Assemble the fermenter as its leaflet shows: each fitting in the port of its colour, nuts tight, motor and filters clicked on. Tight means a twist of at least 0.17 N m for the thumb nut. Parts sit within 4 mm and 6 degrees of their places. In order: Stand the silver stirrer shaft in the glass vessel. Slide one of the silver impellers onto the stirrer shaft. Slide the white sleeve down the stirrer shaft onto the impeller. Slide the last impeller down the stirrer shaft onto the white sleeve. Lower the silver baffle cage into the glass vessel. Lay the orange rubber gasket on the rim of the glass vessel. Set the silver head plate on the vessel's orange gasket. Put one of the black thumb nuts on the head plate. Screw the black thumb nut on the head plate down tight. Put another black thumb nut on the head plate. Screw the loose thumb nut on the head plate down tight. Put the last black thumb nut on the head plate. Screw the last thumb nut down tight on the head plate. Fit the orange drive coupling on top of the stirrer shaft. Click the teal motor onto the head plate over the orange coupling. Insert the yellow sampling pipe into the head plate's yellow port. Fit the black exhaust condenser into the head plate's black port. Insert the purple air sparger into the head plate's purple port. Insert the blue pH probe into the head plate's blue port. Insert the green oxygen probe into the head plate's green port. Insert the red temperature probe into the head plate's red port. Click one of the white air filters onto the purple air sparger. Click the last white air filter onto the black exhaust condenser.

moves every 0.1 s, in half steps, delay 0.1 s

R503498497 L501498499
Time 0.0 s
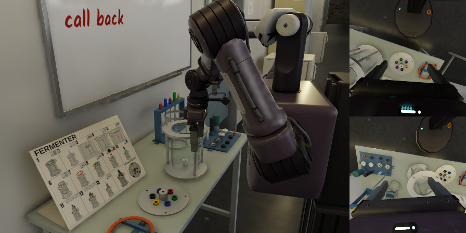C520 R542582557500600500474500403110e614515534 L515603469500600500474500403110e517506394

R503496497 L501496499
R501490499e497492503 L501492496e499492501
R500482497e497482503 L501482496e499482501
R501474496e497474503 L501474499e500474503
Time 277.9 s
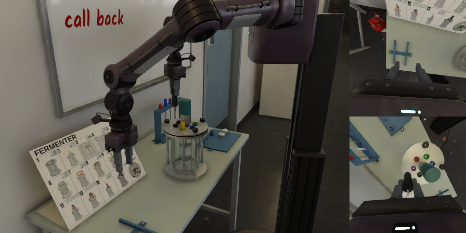C520 R496584555500600500552500415025e528487615 L455615452500600500544500590044e511502426

R509534445e474522451
R505538478e486524475
R503522497
R504506505
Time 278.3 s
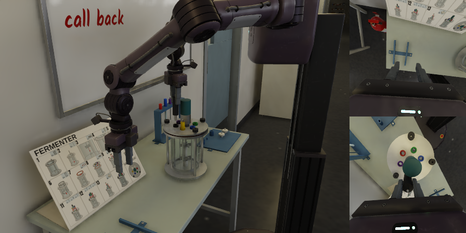C520 R497591541500600500552500415025e522489603 L455615452500600500543500590044e511502426

hold
hold
hold
hold
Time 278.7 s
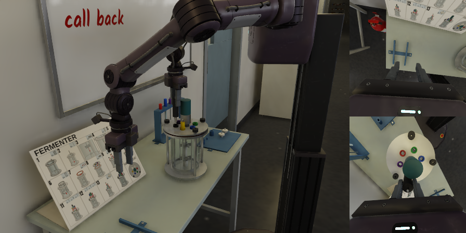C520 R497592542500600500552500415025e522490603 L455615453500600500544500590044e511502426

hold
R502498506
hold
hold
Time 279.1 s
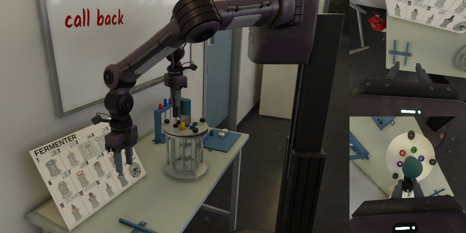C520 R497592542500600500552500415025e522490603 L455615452500600500544500590044e511502426

hold
R503498500
hold
hold
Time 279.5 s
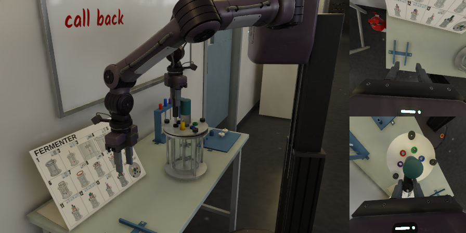C520 R497592542500600500552500415025e522490603 L455615452500600500544500590044e511502426

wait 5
R504498502
hold
hold
R503498503
hold
hold
R504508502497500500500
R504520502
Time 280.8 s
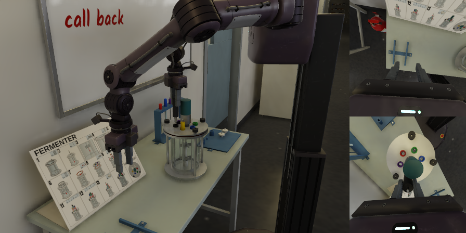C520 R497592542500600500552500415025e522490604 L455615452500600500544500590044e511502426

R504526502
R504526502
R504528502
R503528500
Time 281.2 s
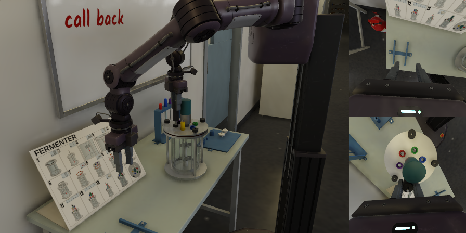C520 R497597542500600499552499415025e522494604 L455615452500600500544500590044e511502426

R503516503
R503504503
hold
hold
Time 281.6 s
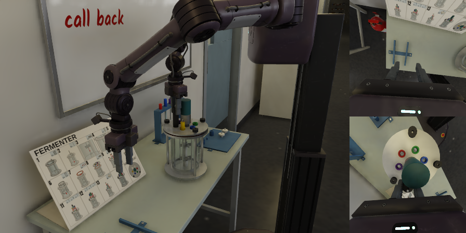C520 R497601542500600499552499415025e522496603 L455615452500600500544500590044e511502426

R504498502500500500511
hold
hold
hold
hold
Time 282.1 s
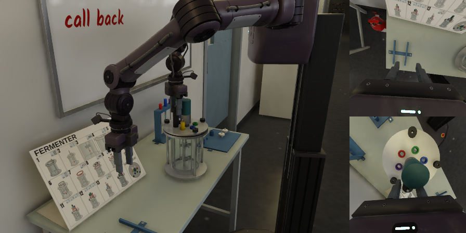C520 R497601542500600499552499415036e522496603 L455615452500600500544500590044e511502426

hold
hold
R501500502
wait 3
R504468502
R501440507e505464509
R485440529498504504500e514458525
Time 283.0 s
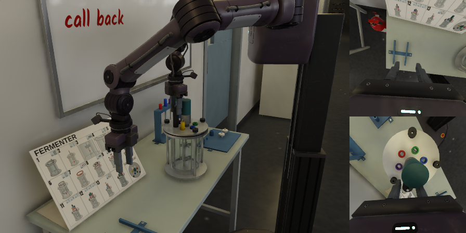C520 R497599542500600499552499415036e522495603 L455615452500600500544500590044e511502426

R471456553497506505497
R462482576497506505500
R457504592497506505500
R459514597495508507500
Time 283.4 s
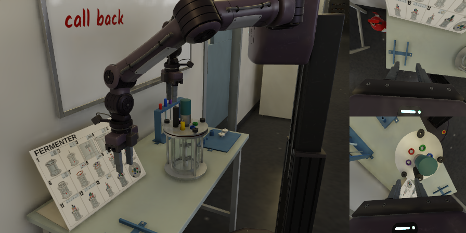C520 R491590552496600497549500413034e527488613 L455615452500600500544500590044e511502426

R466516597496508508500e533506548
R474518596496506508500e535502544
R478518597496506508500
R482518599496508508500
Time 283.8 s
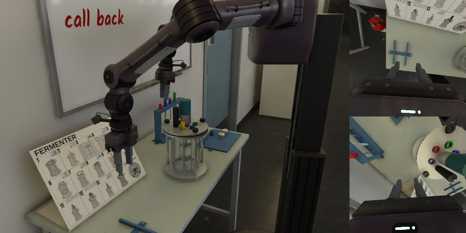C520 R482594574491599495545499411033e535489625 L455615453500600500544500590044e511502426

R486518601496508508500
R493518603496506508500
R499518603498506507500e538508533
R504518601498508507500e536504527
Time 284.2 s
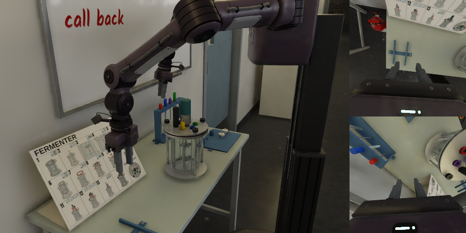C520 R479598596485599492540499408033e546492635 L455615453500600500544500590044e511502426

R507518599498508510500e543516529
R513518599498506510500e551526533
R517516601498506507500e545522525
R523516598498506507500e541514520
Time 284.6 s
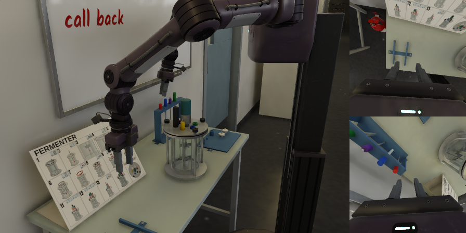C520 R480602619479597491535499406033e557495643 L455615453500600500544500590044e511501426

R526516596498506507500
R529516590498506507500
R531516583498506507500e539522512
R529512565500506506500e531518508
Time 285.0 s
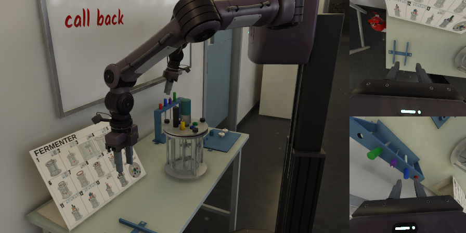C520 R485606640474596491531499405033e567498647 L455615453500600500544500590044e511502426

R522506544501504504500e512508505
R511500519
R505500503
hold
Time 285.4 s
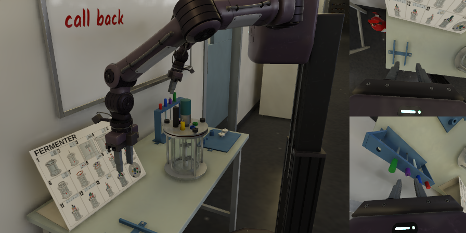C520 R490608651470595491528500404033e573500649 L455615453500600500544500590044e511502426

hold
hold
hold
R502496496
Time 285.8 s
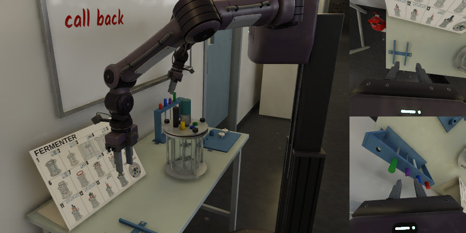C520 R489608651470595491528500404033e573500649 L455615453500600500544500590044e511502426

R502496493
hold
hold
hold
hold
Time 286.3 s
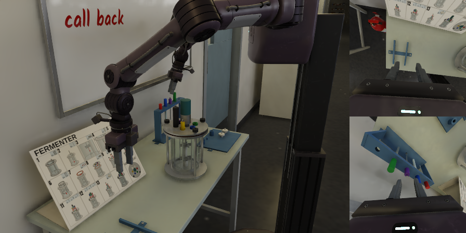C520 R489608650470595491528500404033e573500649 L455615453500600500544500590044e511502426

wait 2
R500516500
R500536500
R502548499
R502548499
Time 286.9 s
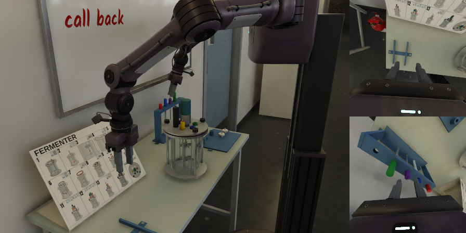C520 R489614651471595491528500404033e571501648 L455615453500600500544500590044e511502426

R502540499
R502530499
R503516497
hold
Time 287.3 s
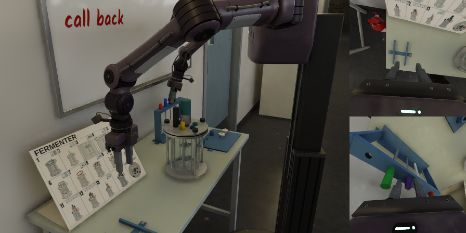C520 R489623651471595491528500404033e567506646 L455615453500600500544500590044e511502426

hold
R502496499500500500467
hold
hold
hold
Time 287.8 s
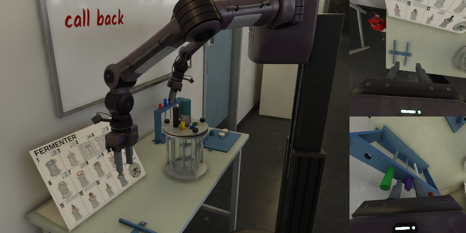C520 R489623651471595491528500404033e567506646 L455615453500600500544500590044e511502426

hold
hold
hold
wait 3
R503472497
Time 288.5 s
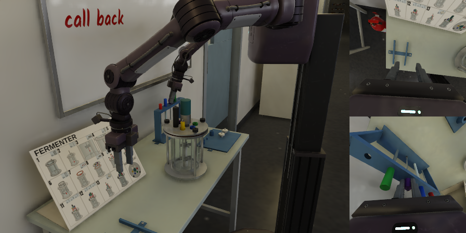C520 R489623651471595491528500404017e567506646 L455615453500600500544500590044e511502426

R503444497
R503430500
R503422500e519466507
R502408499
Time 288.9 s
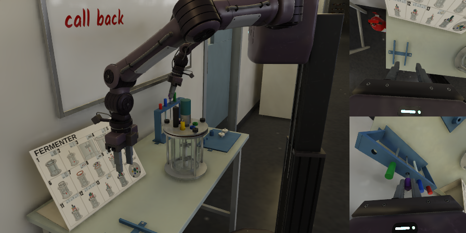C520 R489613651470595491528500404017e571502648 L455615453500600500544500590044e511502426

R500396497
R502392496
R500392497
R488402489500492500500
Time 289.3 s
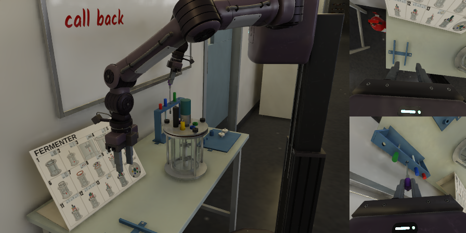C520 R489591651470595491528500404017e579496650 L455615453500600500544500590044e511502426

R472420476500484500500
R451446460500474500500
R442472447499466498500e426476481
R441484437500464500500e420478474
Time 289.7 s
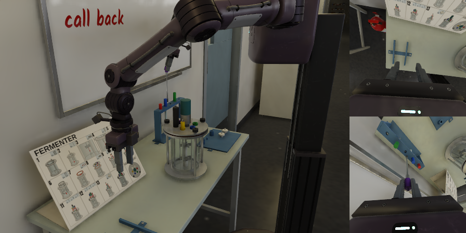C520 R483574646471595488539500408017e576492649 L455615453500600500544500590044e511502426

R447488435501464502500e426484471
R457490431500464500500e429488469
R465490428498464501500e432492466
R469492424500464503500e440492467
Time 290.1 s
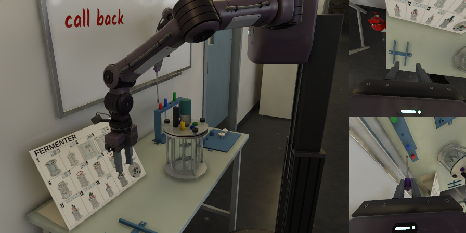C520 R470572632477595480563500423017e561488644 L455615453500600500544500590044e511502426

R474494423501462502500
R480492420500462500500
R488494418500464500500
R497494416500464500500
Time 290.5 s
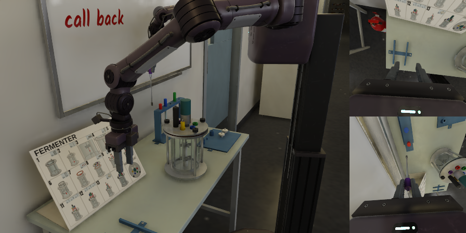C520 R464570615483595474583500444017e550485637 L455615453500600500544500590044e511502426

R504492415498464501500
R511492417498464501500e463490466
R517492418500464500500e466486466
R525492418500464500500e471488469
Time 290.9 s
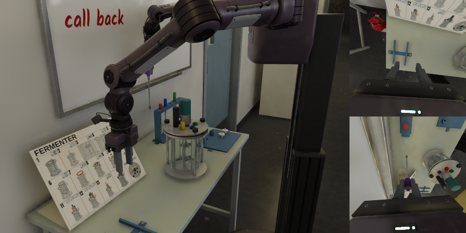C520 R464569597490595471595500469017e543484632 L455615453500600500544500590044e511502426

R532494420500464500500
R539494422500464500500
R546492424500462500500
R553492429500462500500
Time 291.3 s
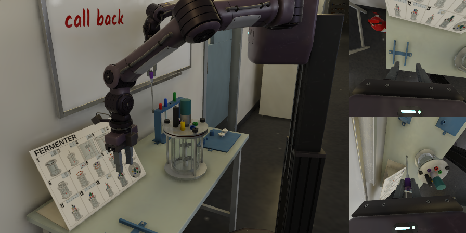C520 R470568579499595469600500497017e539481627 L455615452500600500544500590044e511502426

R558492432499464498500
R565492437499464498500
R571492442500464500500e492488488
R577492448498464501500e497484490
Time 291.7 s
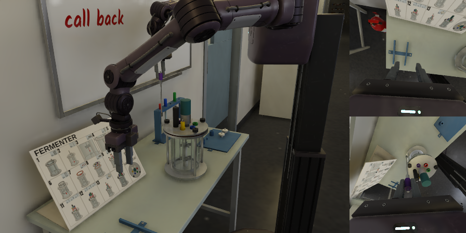C520 R482567563508595470597500526017e538479625 L455615452500600500544500590044e511502426

R576494457500466500500
R562496468499474498500
R544496481499482498500
R525496492
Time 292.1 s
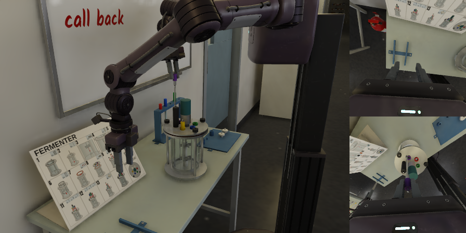C520 R497566553515595473587500549017e538476624 L455615452500600500544500590044e511502426

hold
hold
hold
hold
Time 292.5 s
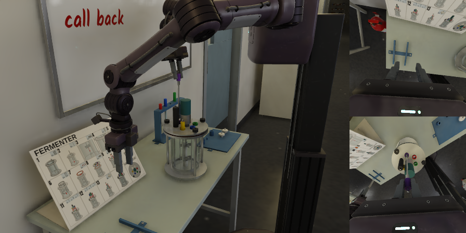C520 R500565552516595474586500552017e538476624 L455615453500600500544500590044e511502426

R503500503
hold
R503500503
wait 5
R504510502
R504522502
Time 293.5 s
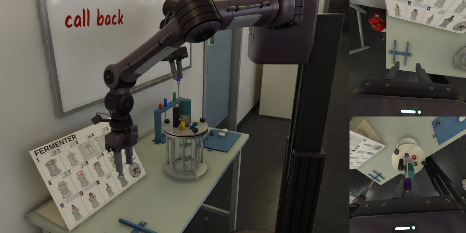C520 R500566552516595474586500552017e538476624 L455615452500600500544500590044e511502426

R503536500
R501546502
R504560502
R503568500e482528489
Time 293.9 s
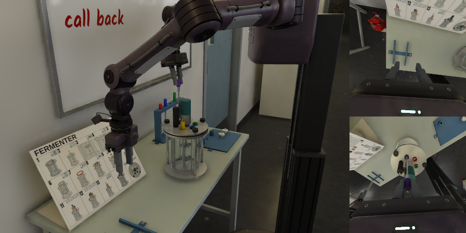C520 R500574552516595474586500552017e536480624 L455615452500600500544500590044e511502426

R501572502
R503572503
R504574502
R504572502
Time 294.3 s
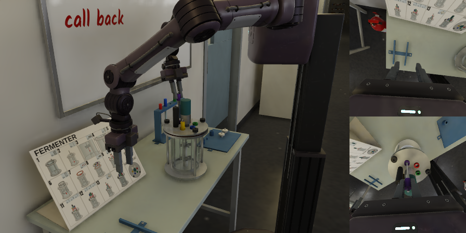C520 R500590552517595474586499552017e533488621 L455615452500600500544500590044e511502426

R504572502
R501570502
R501558502
R503544500e491524484
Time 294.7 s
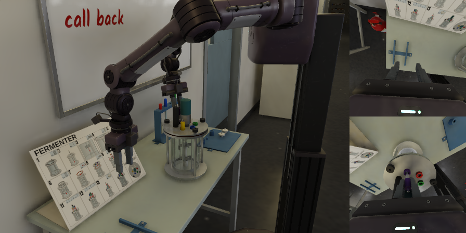C520 R500606552517595474586499552017e530497618 L455615452500600500544500590044e511502426

R504524502e491510486
hold
hold
hold
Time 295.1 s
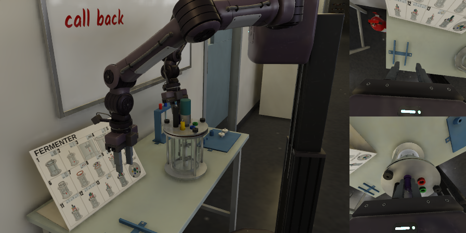C520 R500612552516595473586500552017e529500616 L455615452500600500544500590044e511502426

R503500503500498500510
hold
R504500502501500502500
hold
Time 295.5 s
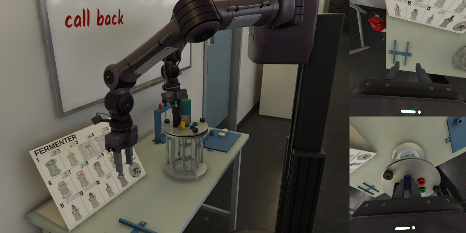C520 R500612552516595474585500552022e529500616 L455615452500600500544500590044e511502426

hold
R501498502
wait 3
R503468500
R501440507500500500507
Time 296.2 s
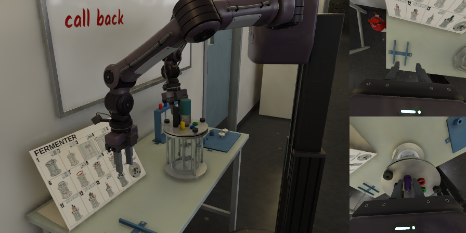C520 R500612552516595474585500552027e529500616 L455615452500600500544500590044e511502426

R498442541505492503500
R495460578511484507500
R489482601513480510500
R485500609515478511500e522492526
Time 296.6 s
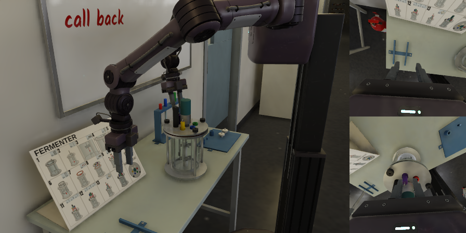C520 R499601561514597479582500557034e532492621 L455615452500600500544500590044e511502426

R481508611515478511500e527514535
R478510610513478512500
R477510609513480512500e524506525
R477508606513482512500e525510526
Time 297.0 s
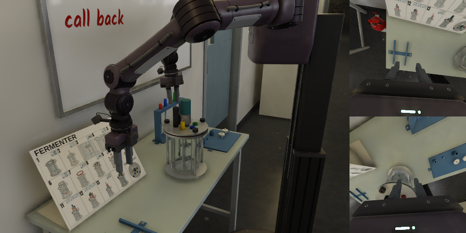C520 R494603585508599491571500570034e539492629 L455615453500600500544500590044e511502426

R478510607512482514500e529514528
R476510607510482512500e528516526
R478510607510482512500e524512519
R479508605509484514500e524512519
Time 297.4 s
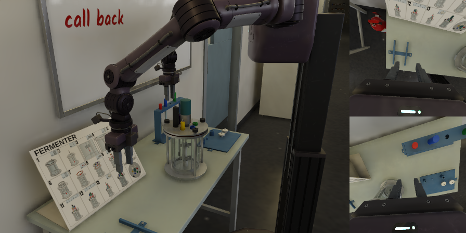C520 R489605609499600500561500580034e546494635 L455615453500600500544500590044e511502426

R480506601508486512500e524518519
R486508595508486509500e516516513
R488506576505490509500e506508508
R494504552502494506500
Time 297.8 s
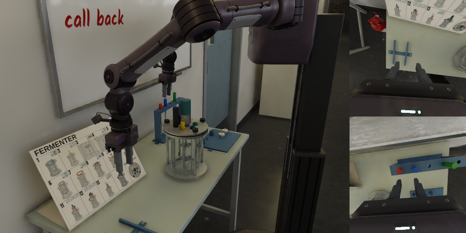C520 R484607632491599506551500586034e552497640 L455615453500600500544500590044e511502426

R498500525503496503500
hold
hold
hold
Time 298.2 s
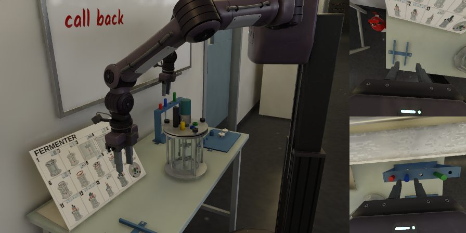C520 R483608639488599507548500588034e554497641 L455615453500600500544500590044e511502426

hold
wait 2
R503496497
hold
hold
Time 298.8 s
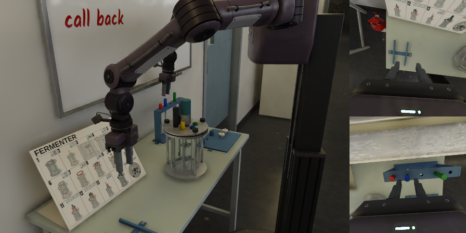C520 R483608639488599507548500588034e554497641 L455615453500600500544500590044e511502426

hold
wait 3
R500522497
R499546498
R500550500
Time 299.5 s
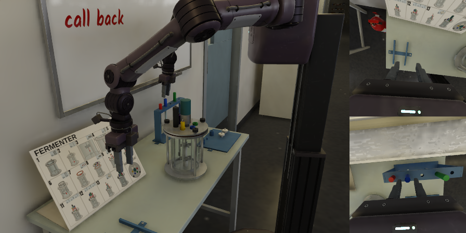C520 R483611639488599507548500588034e553498640 L455615453500600500544500590044e511502426

R500542497
R503522497
R504504499
hold
